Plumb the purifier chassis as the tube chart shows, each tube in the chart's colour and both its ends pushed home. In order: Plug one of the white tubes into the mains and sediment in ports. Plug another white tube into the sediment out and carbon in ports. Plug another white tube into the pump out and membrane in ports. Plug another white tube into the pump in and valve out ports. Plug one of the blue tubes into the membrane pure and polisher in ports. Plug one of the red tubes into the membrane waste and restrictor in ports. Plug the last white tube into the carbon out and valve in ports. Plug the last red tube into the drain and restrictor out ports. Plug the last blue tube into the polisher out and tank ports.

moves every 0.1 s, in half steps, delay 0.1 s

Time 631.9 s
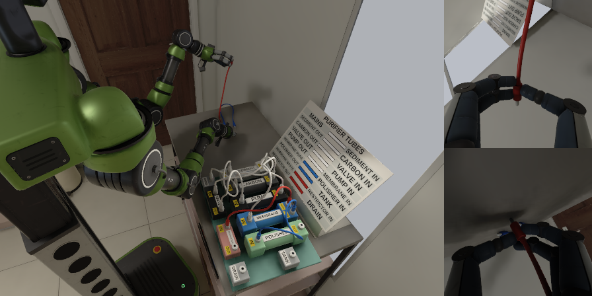C544 R507719508502559581408470524000t500491627i512513630m488499626e467676384 L514626508592522468509569572005t500511627i512489630m488488630e423664467

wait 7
Rt500511494i500484491
hold
Ri500483491 Lt500484488i500514491m500516491
R501488497t500518486i500478486m500491494 L493500492493498498500t500480484i500518488m500519488
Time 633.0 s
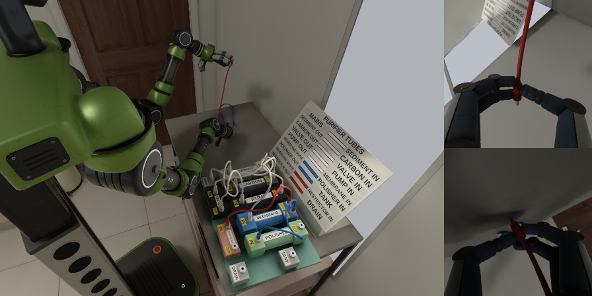C544 R507719508502559581408470524000t500491627i512513630m488499626e467676384 L514626508592522468509569572005t500511627i512489630m488488630e423664467

R501472497t500519485i500477485m500490493 L485506486482496496500t500479483
R501442496t500520485i500476484m500490493 L468514475464490494500m500520488
R500414494 L451522464446484491500t500480485m500520487
R506388485499502498500i500475484 L437528452431480490500
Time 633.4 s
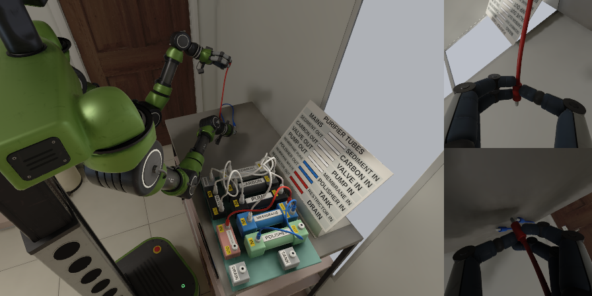C544 R507713508502559581408470524000t500492627i512513630m488497626e467676383 L511628506594514469508579561004t500510625i512489630m488488631e419668465

R513374470499502496500m500491493 L428532445420476490500
R519368457498504494500 L424534440416476491500
R524366447 L421532438415476492500
R524366441500504494500 L419530433413476494500
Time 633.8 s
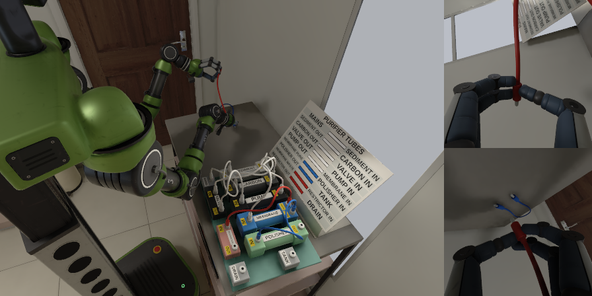C544 R510693503504559581407472526000t500492627i512513630m488497626e467677382 L499633497598498479507597523004t500510625i512489630m488488631e408678455

R524368436500504494500 L418530429414478496500
R523370431502504493500 L427534417415476498500
R523372426502502493500 L442540406418472497500
R519374421503502490500 L463548392420468496500
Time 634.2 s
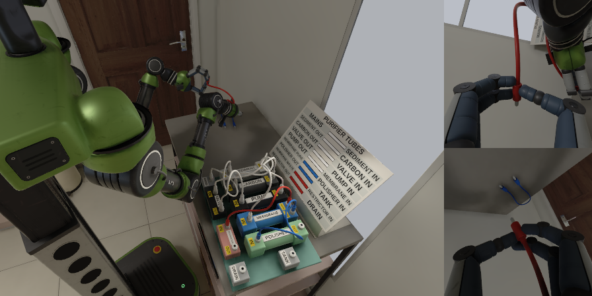C544 R513675495508559581407475527000t500492627i512513630m488497626e468677381 L489637488599490494509598483004t500510625i512489630m488488631e399685445

R514376419505504490500 L483554383421464493500
R507380417506504487500 L497558382421464493500
R498382414506504487500 L504560384422466489500
R486384412505500490500 L504556391420474488500
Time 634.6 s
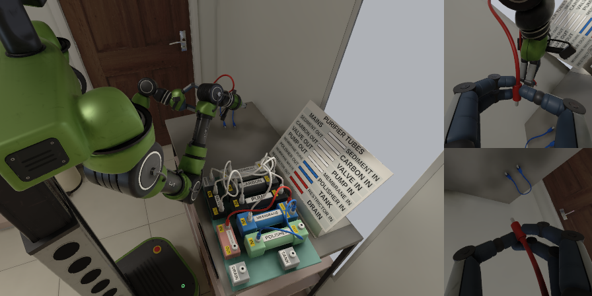C544 R515654481513555582406480528000t500492627i512513630m488497626e470678380 L486647469597490521521579443004t500510625i512489630m488488631e381691418

R477388410506496492500t500519486i500474483 L500552396416482485500
R469398411504492494500 L496544408414492485500
R466408414505490496500 L495538424414500485500
R467422425505490496500 L494530441422506489500
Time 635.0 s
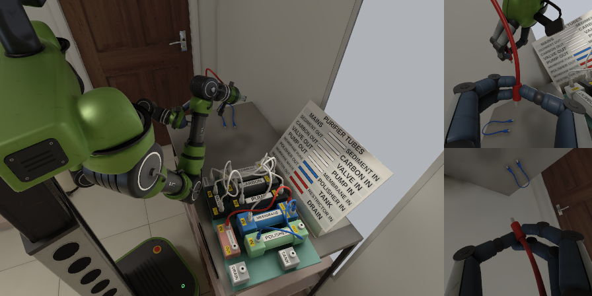C544 R511637467513553584405483525000t500492627i512513630m488497626e471677380 L486654455595494532531545416004t500510625i512489630m488488631e366690407

R473434435503490497500 L494524453431510490500
R478450448504492499500 L496518465447510493500
R482462462502494499500 L496512476460508495500
R487476475 L497506486475504496500
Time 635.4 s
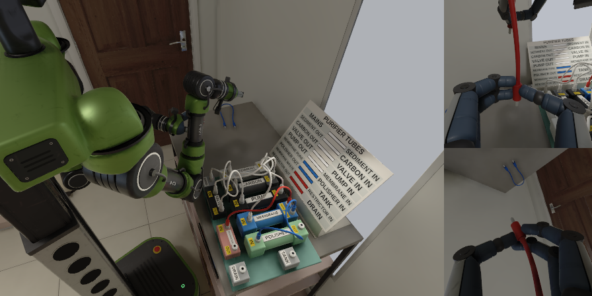C544 R508629458510551586403484520000t500492627i512513630m488497626e472676382 L486658449596500529528513405004t500510625i512489630m488488631e362689404

hold
L499502496
L499500496
R499498496
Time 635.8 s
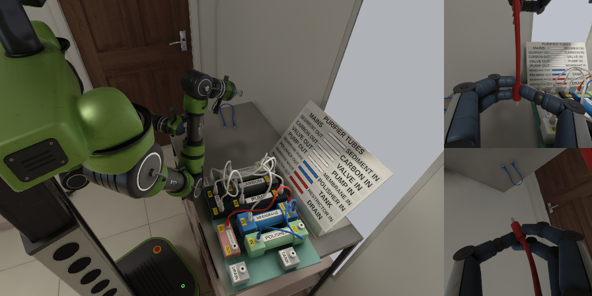C544 R507627457509551586403484520000t500492627i512513630m488497626e472676382 L485658448596501528528508404004t500510625i512489630m488488631e361688404

hold
hold
B497497497
Rt500519487i500474482 B491489490
B482479482
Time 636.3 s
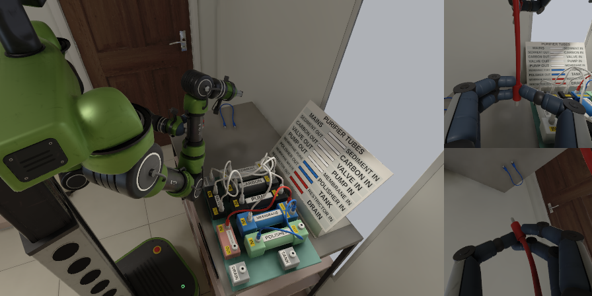C544 R508627455510551585404484521000t500492627i512513630m488497626e473676379 L486659446596501527527507404004t500510625i512489630m488488631e361688402

B473470474
B465463467
L499496487500500500500 B460457461
B457453458
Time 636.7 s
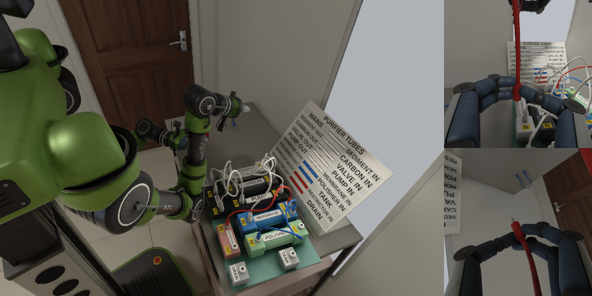C544 R515627423518551584406484530000t500492627i512513630m488497626e473676352 L493658416598501518518508402004t500510625i512489630m488488631e364688385

B456453457
B457454458
B460457460
B464462465
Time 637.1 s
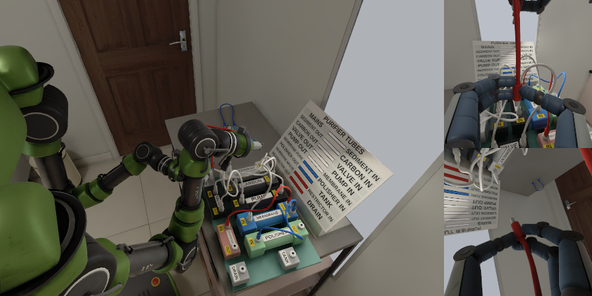C544 R521627381528551582410484541000t500492627i512513630m488497626e471676317 L498658377600501506505507400004t500510625i512489630m488488631e366688363

B471469471
B479477479
B488486488
L500502510
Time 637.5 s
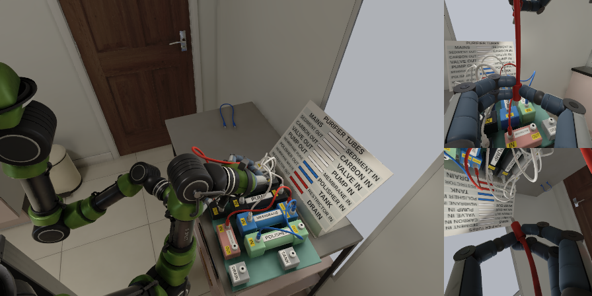C544 R521627358534550580413484547000t500492627i512513630m488497626e467676298 L498658356600501499499508400004t500510625i512489630m488488631e366688351

hold
Ri500474481m500491492
hold
hold
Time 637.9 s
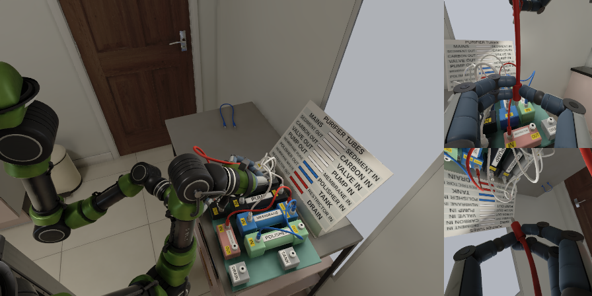C544 R522627361533551579413484547000t500492627i512513630m488497626e467676298 L499659358600501499499507400004t500510625i512489630m488488631e366688351

hold
hold
hold
hold
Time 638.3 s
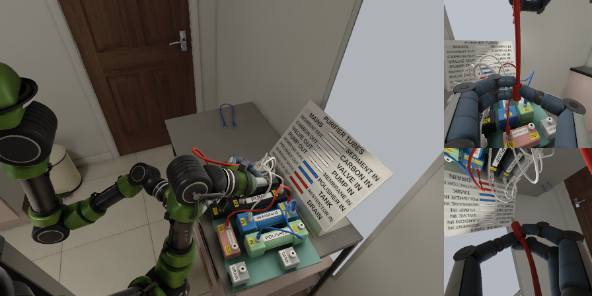C544 R521627359534551579413484547000t500492627i512513630m488497626e467676298 L498658357600501499499507400004t500510625i512489630m488488631e366688351

hold
hold
hold
R499512488497496502500 L499504496
R500528480495494506500 L501512494
